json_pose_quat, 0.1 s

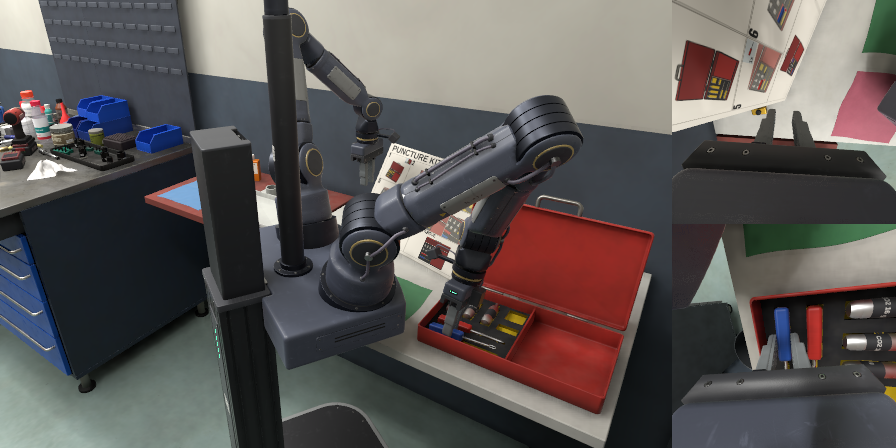R 251 -228 43, -23 -1 -97, 85 48 -21, 19. L 331 329 182, 0 0 -100, -86 -50 0, 24. Base. Camera -328 -930 741, 36 82 -45, 91 -41 -2
{"right": {"position": [0.251, -0.228, 0.043], "rotation": [0.099, -0.505, -0.855, 0.064], "gripper": 0.019}, "left": {"position": [0.331, 0.329, 0.182], "rotation": [0.001, 0.867, -0.499, 0.000], "gripper": 0.024}, "base": [0.000, 0.000, 0.000]}

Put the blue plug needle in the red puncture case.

{"right": {"position": [0.251, -0.226, 0.041], "rotation": [0.092, -0.505, -0.858, 0.038], "gripper": 0.000}}
